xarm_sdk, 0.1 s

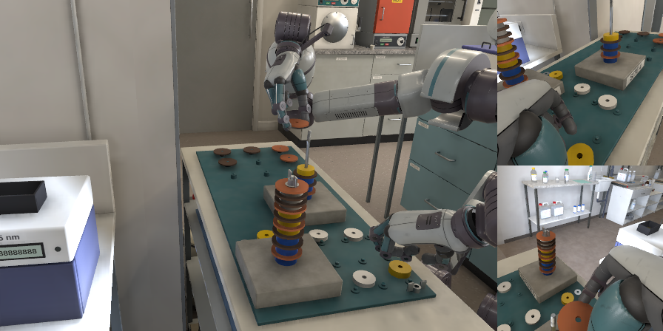R 670 -297 233, -5 42 -91, 99 13 1, 31, tips 22 22 153, 22 92 155, 9 55 82. L 694 45 45, -36 -22 -91, -47 88 -3, 30, tips 24 -23 133, 24 -92 135, 8 -54 93. Camera 1363 349 506, -60 -70 -39, -77 64 3
right.set_servo_cartesian([670.2, -296.6, 232.8, 179.7, -24.9, 97.6])
right.set_gripper_position(225)
right.move_thumb(21.5, 21.5, 153.0)
right.move_index(21.9, 92.2, 154.6)
right.move_middle(9.0, 54.6, 81.7)
left.set_servo_cartesian([693.6, 45.2, 44.6, -178.2, -25.0, -152.8])
left.set_gripper_position(211)
left.move_thumb(23.8, -23.3, 133.1)
left.move_index(24.4, -92.3, 135.1)
left.move_middle(8.4, -54.2, 92.8)

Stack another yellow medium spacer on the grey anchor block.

right.set_servo_cartesian([666.3, -283.2, 232.8, 179.6, -24.9, 97.6])
right.set_gripper_position(117)
right.move_thumb(22.3, 28.0, 152.3)
right.move_index(22.7, 85.6, 153.9)
right.move_middle(9.0, 54.6, 81.6)
left.set_servo_cartesian([697.1, 38.9, 29.6, -178.2, -25.0, -152.8])
left.set_gripper_position(212)
left.move_thumb(24.2, -23.6, 133.3)
left.move_index(24.0, -92.3, 135.0)
left.move_middle(8.4, -54.2, 92.9)
